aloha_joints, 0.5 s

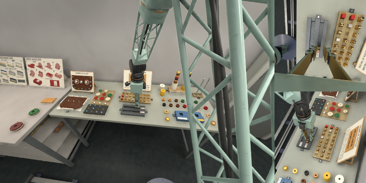R joints -26 30 120 0 30 -64, 602 278 70, 1 0 -100, 100 0 1, 27. Torso joints 21. Camera 64 219 660, 76 8 -65, 11 -99 0
[-0.454, 0.515, 2.102, -0.001, 0.518, -1.120, 0.16, 0.021]

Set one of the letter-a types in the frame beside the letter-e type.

[-0.343, 0.568, 1.972, 0.000, 0.598, -1.232, 0.16, 0.021]
